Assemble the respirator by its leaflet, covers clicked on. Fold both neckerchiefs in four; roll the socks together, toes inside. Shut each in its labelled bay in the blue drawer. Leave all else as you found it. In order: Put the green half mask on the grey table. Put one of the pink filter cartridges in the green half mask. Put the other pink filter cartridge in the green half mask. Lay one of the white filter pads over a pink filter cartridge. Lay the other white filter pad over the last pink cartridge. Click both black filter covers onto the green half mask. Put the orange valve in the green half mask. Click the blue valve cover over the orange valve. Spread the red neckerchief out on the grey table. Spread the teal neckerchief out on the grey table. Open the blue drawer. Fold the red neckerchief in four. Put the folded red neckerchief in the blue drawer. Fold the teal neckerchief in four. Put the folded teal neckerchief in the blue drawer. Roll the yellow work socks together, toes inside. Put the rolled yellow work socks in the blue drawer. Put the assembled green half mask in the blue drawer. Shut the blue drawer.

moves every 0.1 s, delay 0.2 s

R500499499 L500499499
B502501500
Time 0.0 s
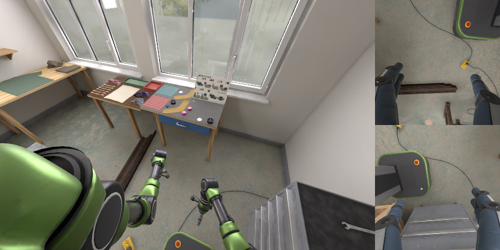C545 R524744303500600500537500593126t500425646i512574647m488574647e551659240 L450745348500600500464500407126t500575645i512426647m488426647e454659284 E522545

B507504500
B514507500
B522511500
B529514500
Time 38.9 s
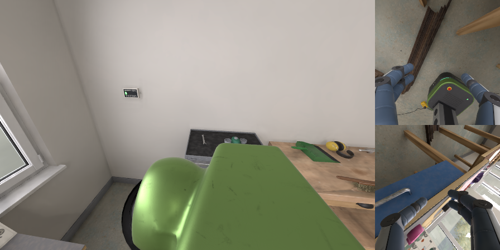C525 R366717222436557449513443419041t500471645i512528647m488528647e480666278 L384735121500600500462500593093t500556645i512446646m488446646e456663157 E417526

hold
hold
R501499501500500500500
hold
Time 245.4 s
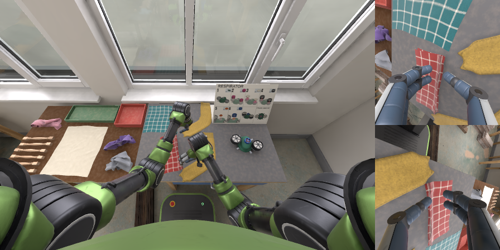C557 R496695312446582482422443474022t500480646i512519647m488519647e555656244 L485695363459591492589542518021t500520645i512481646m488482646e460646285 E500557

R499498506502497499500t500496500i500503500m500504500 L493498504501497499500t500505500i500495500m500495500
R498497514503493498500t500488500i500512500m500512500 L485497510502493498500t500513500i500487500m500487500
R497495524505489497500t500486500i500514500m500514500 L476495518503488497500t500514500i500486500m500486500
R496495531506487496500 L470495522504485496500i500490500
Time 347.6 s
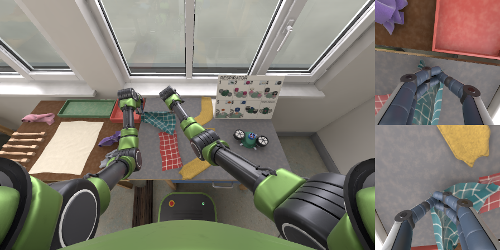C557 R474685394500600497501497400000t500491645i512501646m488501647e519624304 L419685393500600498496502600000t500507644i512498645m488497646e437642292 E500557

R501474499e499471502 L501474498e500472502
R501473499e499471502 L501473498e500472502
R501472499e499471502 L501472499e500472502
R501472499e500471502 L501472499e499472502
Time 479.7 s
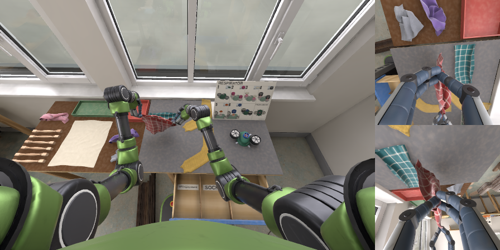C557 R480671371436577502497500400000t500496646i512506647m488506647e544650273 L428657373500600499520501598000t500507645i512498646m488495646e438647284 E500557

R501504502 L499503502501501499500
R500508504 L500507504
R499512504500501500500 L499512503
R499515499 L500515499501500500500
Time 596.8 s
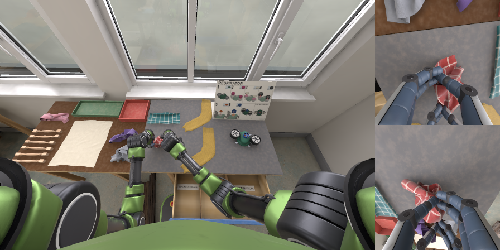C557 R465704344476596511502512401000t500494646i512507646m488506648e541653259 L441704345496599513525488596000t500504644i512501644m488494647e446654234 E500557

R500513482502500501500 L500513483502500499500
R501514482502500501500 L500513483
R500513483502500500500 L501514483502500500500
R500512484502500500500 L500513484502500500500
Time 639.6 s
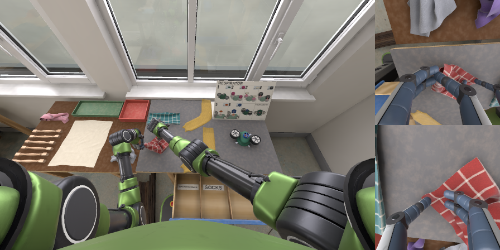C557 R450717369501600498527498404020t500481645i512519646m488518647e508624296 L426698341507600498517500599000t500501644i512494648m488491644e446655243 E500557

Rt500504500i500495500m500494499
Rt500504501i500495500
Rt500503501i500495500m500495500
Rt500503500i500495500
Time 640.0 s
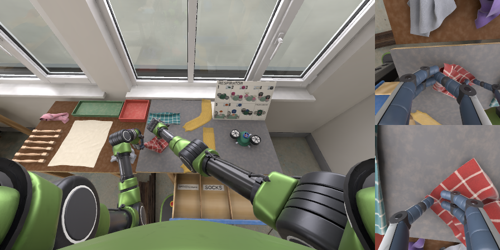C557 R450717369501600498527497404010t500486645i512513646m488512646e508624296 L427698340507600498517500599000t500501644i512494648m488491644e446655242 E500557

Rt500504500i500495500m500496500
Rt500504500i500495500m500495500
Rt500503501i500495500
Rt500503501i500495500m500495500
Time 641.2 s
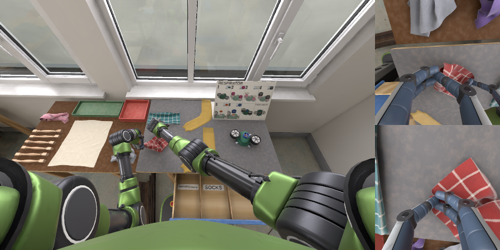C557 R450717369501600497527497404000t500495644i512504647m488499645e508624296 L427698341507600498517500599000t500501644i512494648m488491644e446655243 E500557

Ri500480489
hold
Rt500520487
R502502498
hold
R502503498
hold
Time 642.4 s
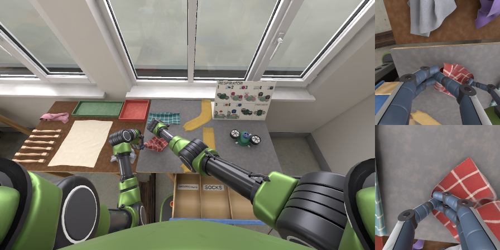C557 R450717369501600497527497404000t500498643i512500645m488499645e507624296 L427698341507600498517500599000t500501644i512494648m488491644e446655243 E500557

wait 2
R505497498500502500500 L501495502
R508490498501505500500 L502489504501499500500
R512481498501508500500 L502483507
R515474497501510500500 L503479509501498500500
R517470496501512500500 L503476511500498500500
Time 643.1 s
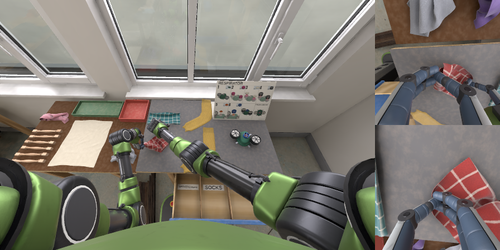C557 R451716368501600497524497403000t500499643i512500645m488499645e511629293 L427696342507600499517500599000t500501644i512494648m488491644e446655244 E500557

R518468496501512500500 L503475513500498500500
R517467497501512501500 L503475515
R517466498501512501500 L503475516500499500500
R516466498501512500500t500510495i500493496m500494496 L502475516500499500500
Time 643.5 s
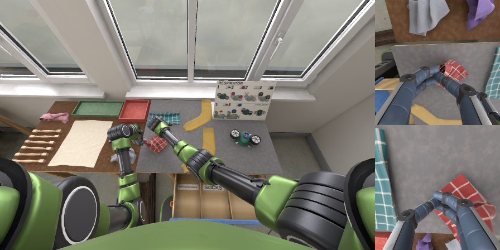C557 R457706367500600499510499401000t500499643i512500645m488499645e517636287 L427689345507600499515500599000t500501644i512494648m488491644e444655249 E500557

R516465499501512500500 L502475516
R516465499501511500500t500511495i500492496m500493496 L502476516500499500500
R515465500500511501500i500491495 L503476517
R515465501500511501500t500506497i500495497m500496498 L503476517500499500500
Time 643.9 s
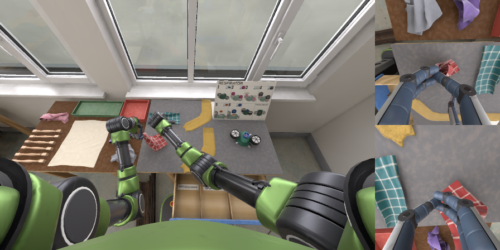C557 R462694368499600500496500400000t500498643i512502646m488501645e519639285 L428680353507600499514500599000t500501644i512494648m488491644e441654258 E500557

R515465502500510501500t500500499i500500499m500501500 L503476517500499500500
R514465502500510501500t500497501i500502500m500503501 L502476517
R513465501500510502500t500498500i500501500 L502476517500499500500
R513464501500510502500t500499500m500501500 L502476518
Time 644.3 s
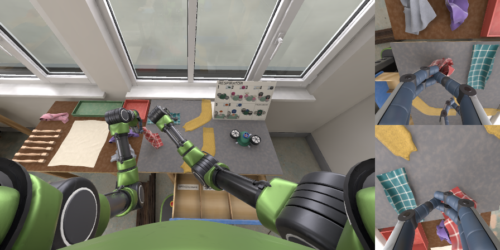C557 R467683368498600501484500401000t500497644i512503646m488502645e521639285 L429673357507600499512500599000t500501644i512494648m488491644e440653265 E500557

R514464502500509502500i500499500 L502477517500499501500
R514464502500509501500 L502477518
R514465502500509501500 L503477517500499500500
R512468501500509501500 L502478516
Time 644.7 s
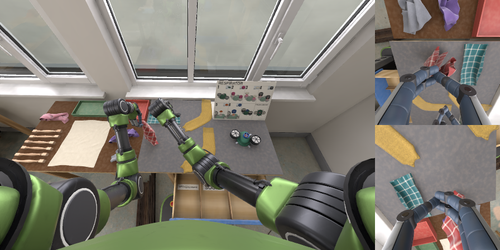C557 R471671370495600502472500404000t500496644i512503646m488503645e521638287 L429665365507600499512500599000t500501644i512494648m488491644e438651275 E500557

R511471501501508501500m500501501 L502480514
R509476501501507501500t500499500 L502484511501499500500
R507481500500505501500m500502501 L502487508
R505488500 L502492504
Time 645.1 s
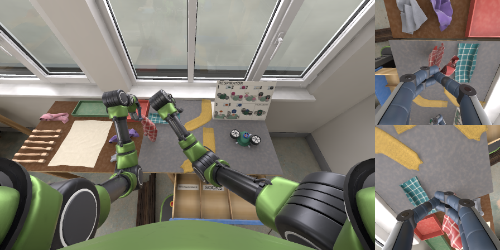C557 R474660371494600503462500407000t500496644i512503646m488503646e520637289 L429658371507600499511500599000t500501644i512494648m488491644e437648282 E500557

hold
R502498499 L501498500
hold
hold
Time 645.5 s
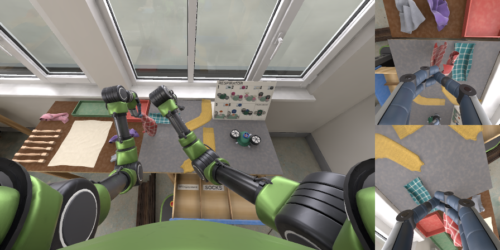C557 R476656371493600503459500409000t500496643i512503646m488503646e520636290 L429656373507600500510499599000t500501644i512494648m488491644e437647284 E500557

hold
hold
hold
hold
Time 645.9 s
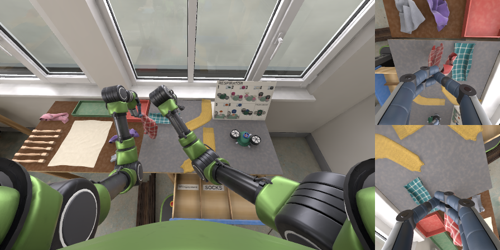C557 R476656371494600503459500409000t500495643i512503646m488504646e520636290 L429656373507600500510499599000t500501644i512494648m488491644e437647284 E500557

Ri500501500m500501500
hold
Rt500499500
hold
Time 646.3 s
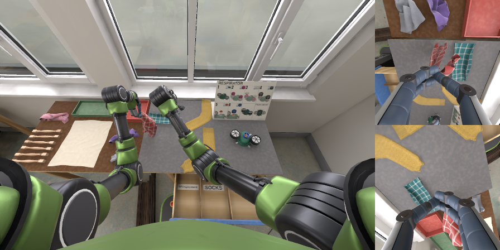C557 R476656371494600503459500409000t500495643i512503646m488504646e520636290 L429656373507600500510499599000t500501644i512494648m488491644e437647284 E500557

hold
hold
hold
hold
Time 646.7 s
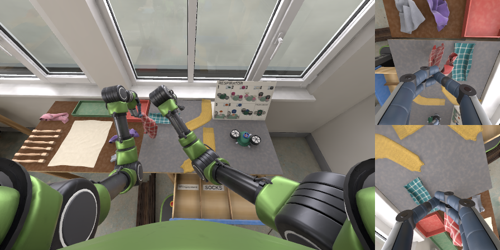C557 R476656371494600503459500409000t500495643i512503646m488504646e520636290 L429656373507600500510499599000t500501644i512494648m488491644e437647284 E500557

hold
hold
Ri500499500m500500501
Ri500499500m500499500
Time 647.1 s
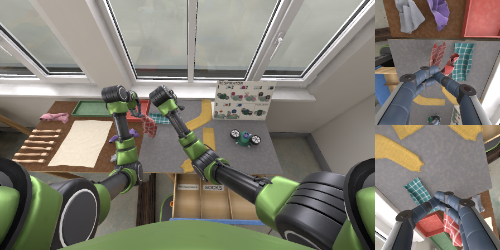C557 R476656371494600503459500409000t500495643i512503646m488504646e520636290 L429656373507600500510499599000t500501644i512494648m488491644e437647284 E500557

Ri500500499
Ri500501500
hold
hold
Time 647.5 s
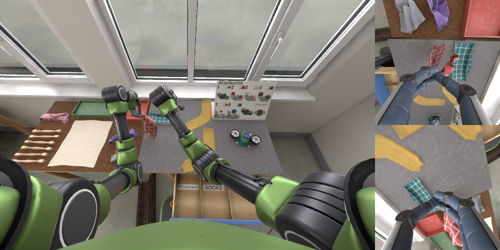C557 R476656371494600503459500409000t500495643i512503646m488503646e520636290 L429656373507600500510499599000t500501644i512494648m488491644e437647284 E500557

Ri500499500
hold
Rt500501500
hold
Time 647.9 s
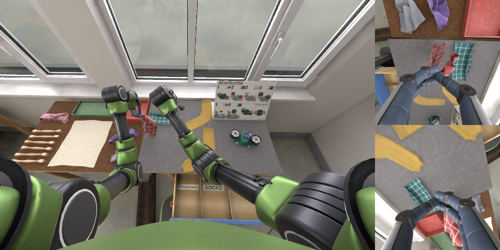C557 R476656371494600503459500409000t500495643i512503646m488503646e520636290 L429656373507600500510499599000t500501644i512494648m488491644e437647284 E500557

hold
hold
Rm500499500
hold
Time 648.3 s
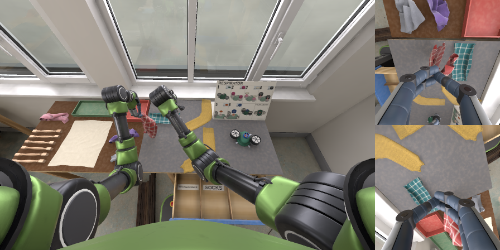C557 R476656371494600503459500409000t500495643i512503646m488503646e520636290 L429656373507600500510499599000t500501644i512494648m488491644e437647284 E500557

hold
R505500497t500499500i500501500 L504499498500502501500
R509502495500499500500t500494501i500505500m500505500 L508499496501505502500
R514503492500498500500t500486502i500514501m500513501 L512499495502508503500
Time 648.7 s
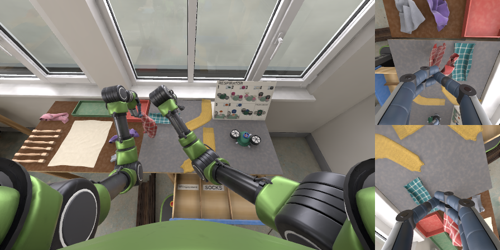C557 R476656371494600503459500409000t500495643i512503646m488503646e520636290 L429656373507600500511499599000t500501644i512494648m488491644e437647284 E500557

R517504490501497501500t500482502i500518501m500518501 L515498493503510503500
R519505489501496501500 L516498493504512503500
R521506489500496501500t500493500m500508500 L518498492504513503500
R521505489500496500500 L518499492504513503500
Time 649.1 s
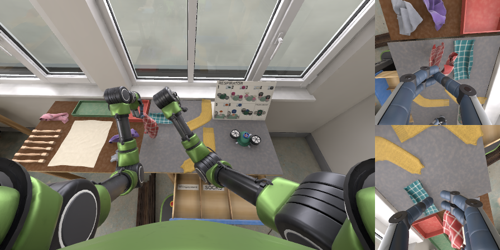C557 R481658368493600503462500407023t500478646i512519647m488518647e524640287 L434655371503600503522497598000t500501644i512494648m488491644e439648281 E500557

R522506489500496500500 L518498493504513504500
R521506488500496501500t500501500 L518498493504513504500
R521506488500496501500 L519498492504513504500
R521505488500496501500i500499500 L518498492504513503500
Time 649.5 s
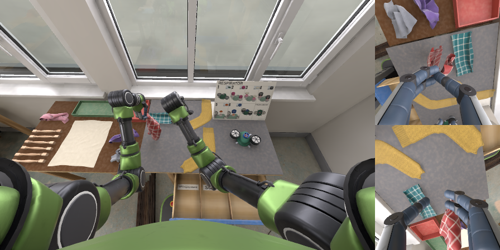C557 R488660365492600503467500406028t500476645i512522647m488521647e529644282 L439655369500600507537494593000t500501644i512494648m488491644e441650278 E500557

R522505488501496500500 L518499492503514503500
R521505489501496500500 L518499492503514504500
R521506489500496501500 L518499492504513504500
R521506489500496501500 L518498493504513504500
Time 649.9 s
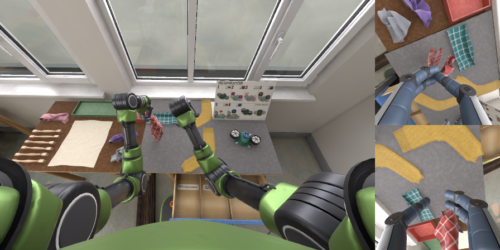C557 R494662361491600503471500404027t500477645i512521647m488521647e534647277 L445655367497599511551492585000t500501644i512494648m488491644e442651275 E500557

R521506488500496501500 L518498492504513503500
R521508488500496500500 L518499492504513503500
R521508489500496500500 L518499492504514503500
R520510490500496500500 L518499492504513504500
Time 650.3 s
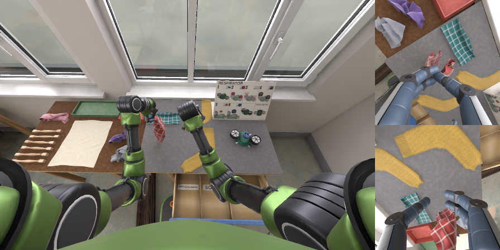C557 R501665357490599502476500403027t500477645i512521647m488521647e540650272 L451655364495598517564490576000t500501643i512494648m488491644e444652271 E500557

R519511490500497500500 L518499492504513504500
R518513490500497500500 L518499492504513504500
R518513491500497500500 L517498493504513503500
R517515492500497499500 L517498492503514503500
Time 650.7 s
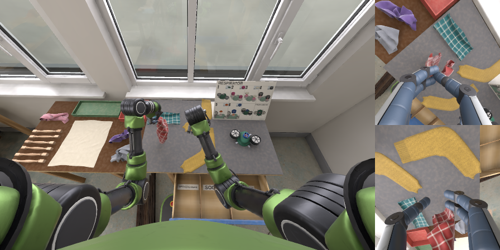C557 R508668353490599502480500402027t500477645i512521647m488521647e545652266 L457654361493597523575490565000t500501643i512494648m488491644e445653267 E500557

R517515492 L517499492503514504500
R516516492500498499500 L517499492504513504500
R516515492500497500500 L517499493504513504500
R516516492500497500500 L517498493504513503500
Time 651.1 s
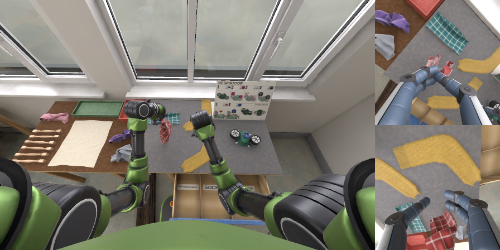C557 R514674351491600502483500401027t500477645i512521647m488521647e548654260 L463654359493596527585492552000t500501643i512494648m488491644e446653265 E500557

R517516492500497499500 L518498492504514503500
R516516492 L518499492504513503500
R516515492500497499500 L517499492504513504500
R516515492 L517499492504513504500t500479487
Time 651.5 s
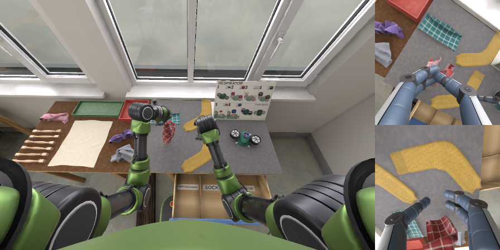C557 R519679348492600501487500401027t500477645i512521647m488521647e551655255 L469654357494594533592493537000t500501643i512494648m488491644e447654262 E500557

R516516492501497499500 L517498492504513504500
R516516492 L517499492504514503500
R516516492500497499500 L517499492503513503500
R515514493 L515499493503512503500
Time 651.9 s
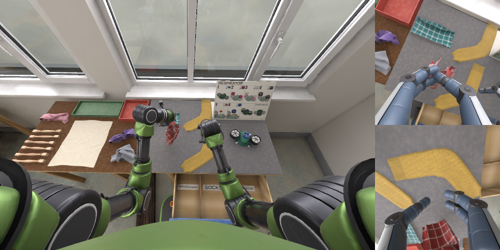C557 R525686345493600501490501401027t500477645i512521647m488521647e553655249 L475654354495592539598496520000t500500643i512494648m488490644e448654261 E500557

R513513493500498500500 L514499494503511503500
R511510495 L511499495503509503500
R508507496500499500500 L509499496502507502500
R505504497 L505499497
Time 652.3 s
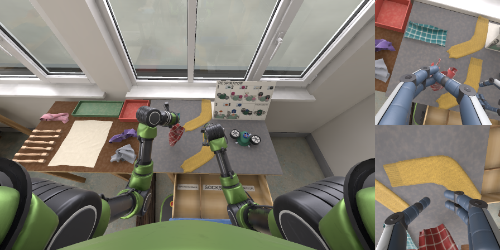C557 R529690344493600501492500400027t500477645i512521647m488521647e555655245 L479653353497590542600499509000t500500643i512494648m488490644e448654260 E500557

R502502498500499499500
hold
hold
hold
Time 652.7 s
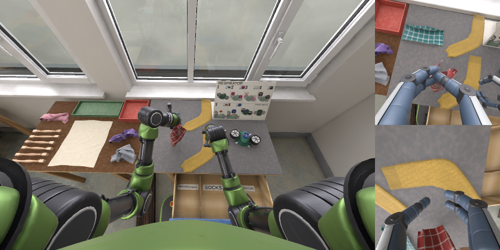C557 R530691343493600501493500400027t500477645i512521647m488521647e555655244 L481653352497590543600500506000t500500643i512494648m488490644e448654260 E500557

hold
hold
hold
L499499499
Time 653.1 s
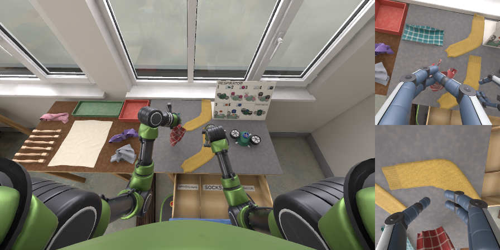C557 R530691343493600501493500400027t500477645i512521647m488521647e555655244 L481653352497590543600500506000t500500643i512494648m488490645e448654259 E500557

hold
hold
hold
hold
hold
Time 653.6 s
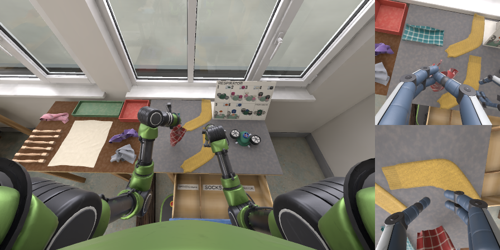C557 R530691343493600501493500400027t500477645i512521647m488521647e555655244 L480653352497590543600500506000t500500643i512494648m488490645e448654259 E500557

hold
hold
hold
hold
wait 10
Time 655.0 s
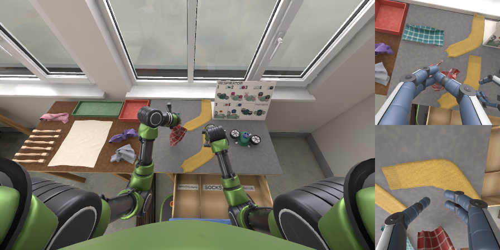C557 R530691343493600501493500400027t500477645i512521647m488521647e555655244 L480653352497590543600500506000t500500643i512494648m488490645e448654259 E500557

hold
hold
hold
hold
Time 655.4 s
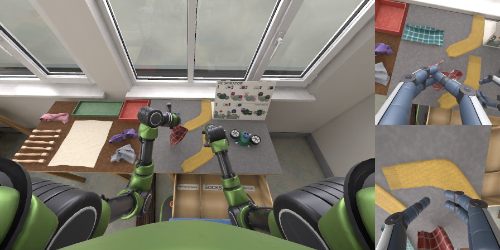C557 R530691343493600501493500400027t500477645i512521647m488521647e555655244 L480653352497590543600500506000t500500643i512494648m488490645e448654259 E500557

hold
hold
hold
hold
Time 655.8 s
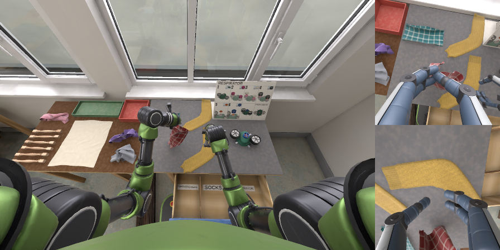C557 R530691343493600501493500400027t500477645i512521647m488521647e555655244 L480653352497590543600500506000t500500643i512494648m488490645e448654259 E500557

hold
hold
hold
hold
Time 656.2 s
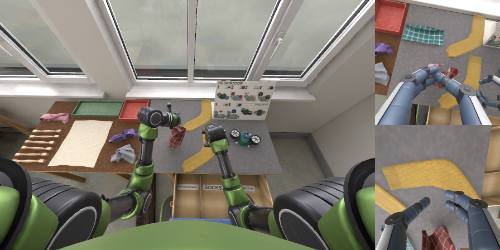C557 R530691343493600501493500400027t500477645i512521647m488521647e555655244 L480653352497590543600500506000t500500643i512494648m488490645e448654259 E500557

hold
hold
hold
hold
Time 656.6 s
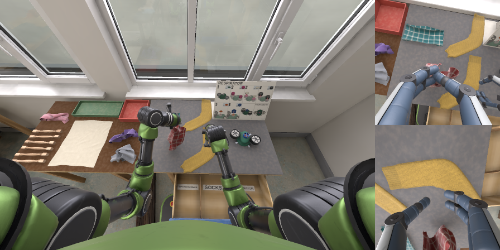C557 R530691343493600501493500400027t500477645i512521647m488521647e555655244 L480653352497590543600500506000t500500643i512494648m488490645e448654259 E500557

hold
hold
hold
hold
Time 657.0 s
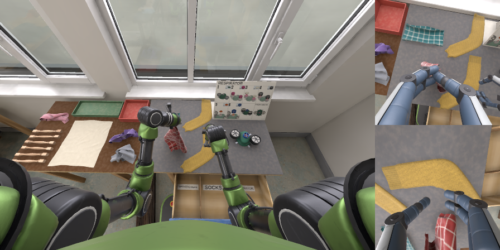C557 R530691343493600501493500400027t500477645i512521647m488521647e555655244 L480653352497590543600500506000t500500643i512494648m488490645e448654259 E500557

hold
hold
hold
hold
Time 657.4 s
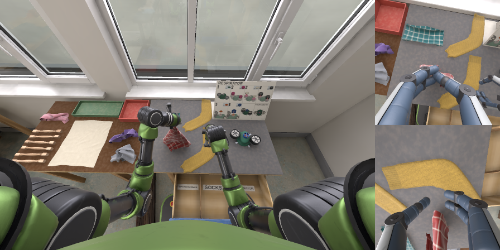C557 R530691343493600501493500400027t500477645i512521647m488521647e555655244 L480653352497590543600500506000t500500643i512494648m488490645e448654259 E500557

hold
hold
hold
hold
